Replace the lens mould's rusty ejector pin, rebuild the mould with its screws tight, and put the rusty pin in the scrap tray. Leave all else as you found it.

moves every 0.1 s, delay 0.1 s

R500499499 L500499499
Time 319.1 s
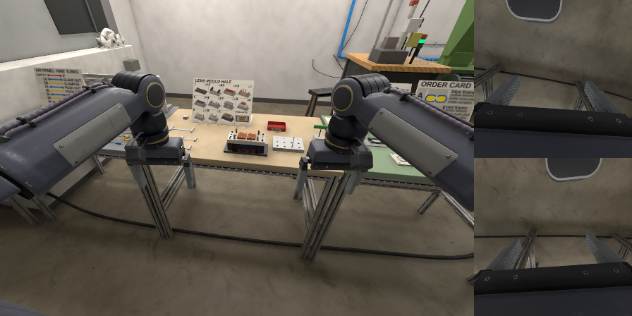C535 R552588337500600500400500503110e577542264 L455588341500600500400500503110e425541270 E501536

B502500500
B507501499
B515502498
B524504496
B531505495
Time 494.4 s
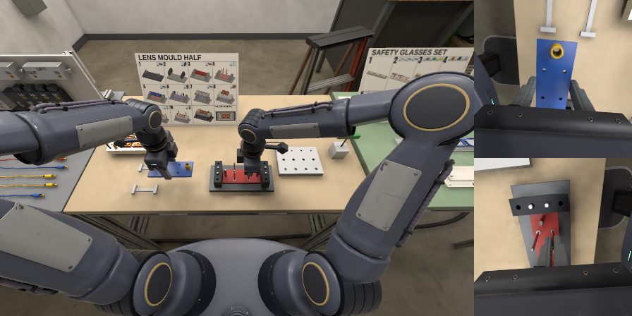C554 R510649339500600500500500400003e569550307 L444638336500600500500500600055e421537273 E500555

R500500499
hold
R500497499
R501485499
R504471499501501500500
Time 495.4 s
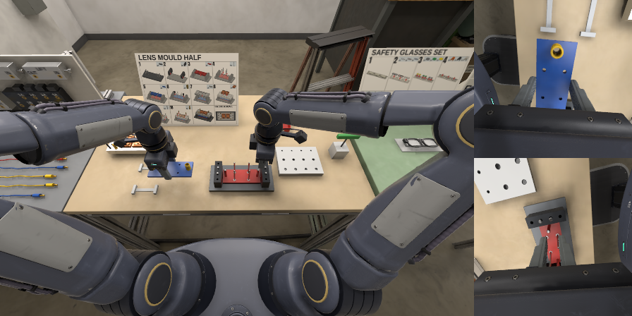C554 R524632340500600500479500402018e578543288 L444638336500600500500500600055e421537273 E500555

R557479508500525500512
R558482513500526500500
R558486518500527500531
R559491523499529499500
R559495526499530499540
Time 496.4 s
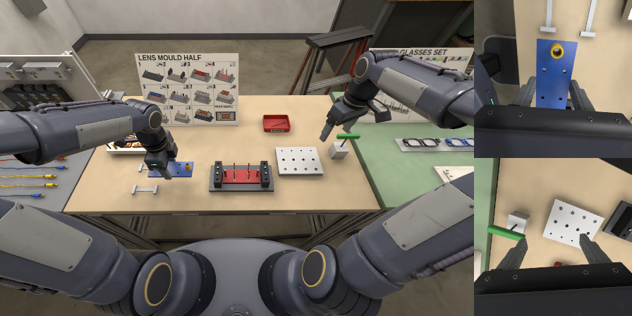C554 R585622363499600500406499467096e587547287 L444638336500600500500500600055e421537273 E500555

R550510525500526499500
R534522516501518500500
R519529509501510499500
R506522503501504499500
hold
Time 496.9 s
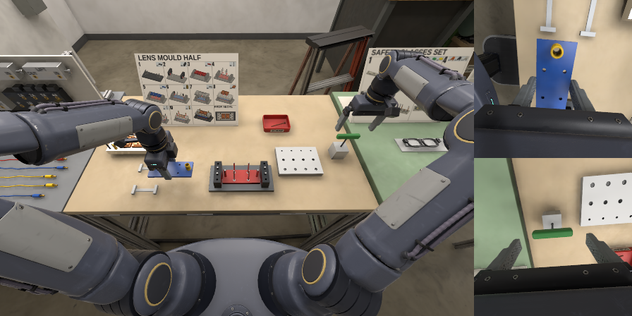C554 R603631372500600500400500499110e591554297 L444638336500600500500500600055e421537273 E500555

R499500499
hold
hold
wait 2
R499498499
hold
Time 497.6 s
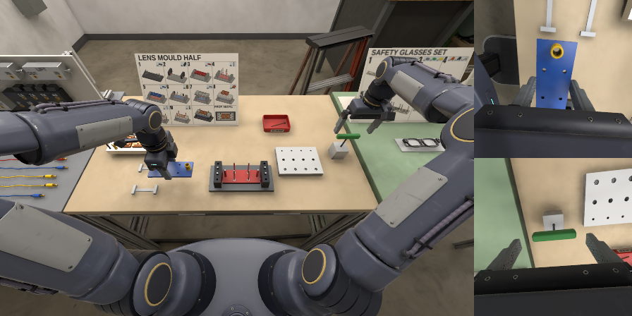C554 R603632372500600500400500500110e591554297 L444638336500600500500500600055e421537273 E500555

hold
hold
L515499501
L531500503
L540500504
L539500504
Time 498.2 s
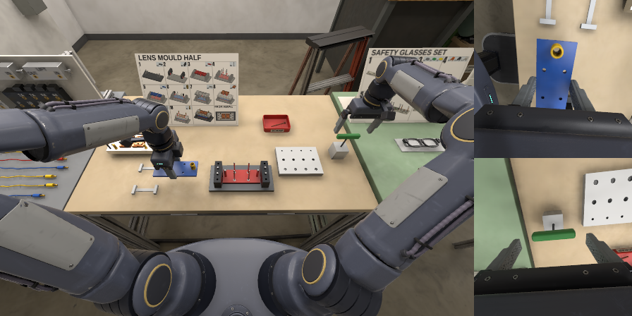C554 R603632372500600500400500500110e591554297 L452638337500600500500500600055e423538278 E500555

L538499503
R499499498 L538499503
L539500504
L539500504
L538500504
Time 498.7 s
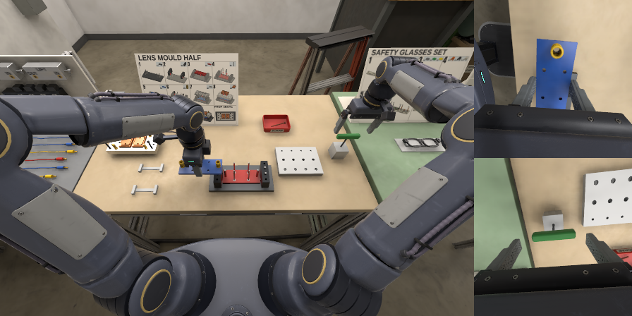C554 R603632372500600500400500500110e591554296 L470638339500600500500500600055e429539286 E500555

L538499503
L538499503
L538499504
L538500504
L536501503
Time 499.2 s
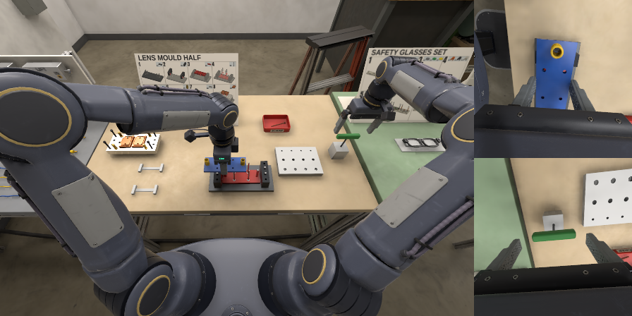C554 R603632372500600500400500500110e591554296 L492639341500600500500500600055e442542297 E500555

L527505502
R499499499 L515509501
L505508500
hold
hold
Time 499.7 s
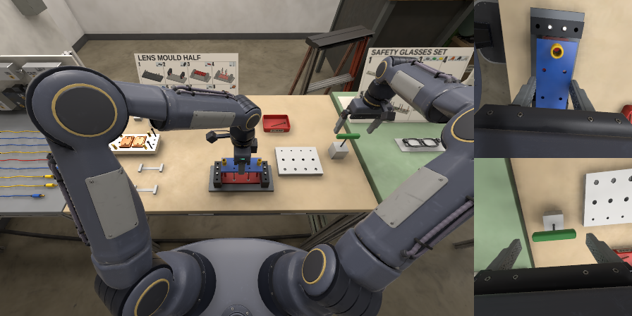C554 R603632372500600500400500500110e590554296 L502642342500600500500500600055e448544301 E500555

hold
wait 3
L498498499
hold
hold
hold
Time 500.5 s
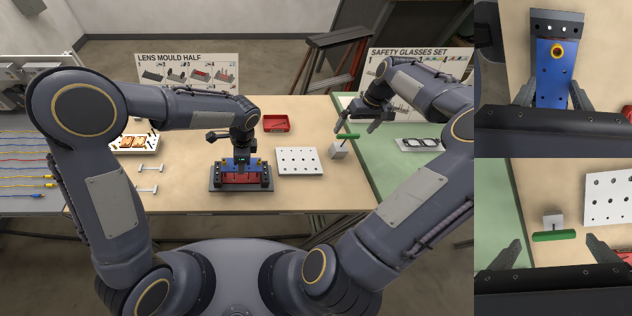C554 R603632372500600500400500500110e591554296 L502642343500600500500500600055e448544301 E500555

hold
L500501498
L500504498
L499507499
L498510499
L499514499
L499515499
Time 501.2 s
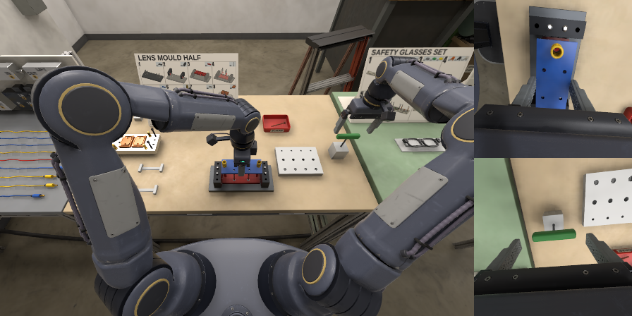C554 R603632372500600500400500500110e591554296 L502646342500600500500500600055e449545303 E500555

L499516499
L499516499
L499516499
L499515499
L499515499
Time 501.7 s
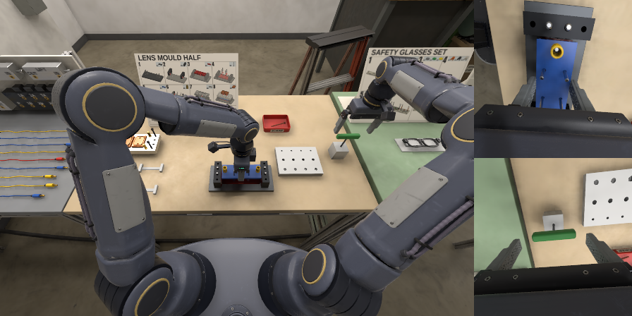C554 R603632372500600500400500500110e591554296 L502655342500600500500500600055e452548307 E500555

L500513499
L499509499
L499504499e504501501
Le503500499
hold
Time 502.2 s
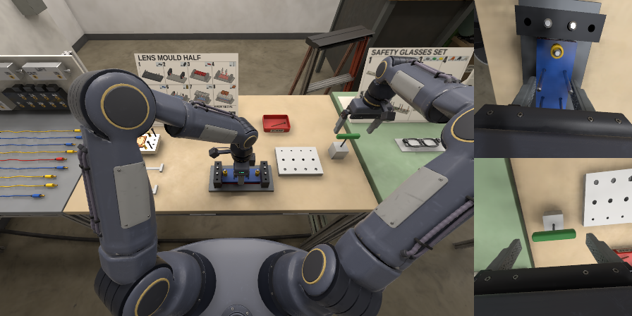C554 R603632372500600500400500500110e591554296 L502660342500600500500500600055e454549308 E500555

hold
L499500499500500500521
hold
hold
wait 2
L499500499
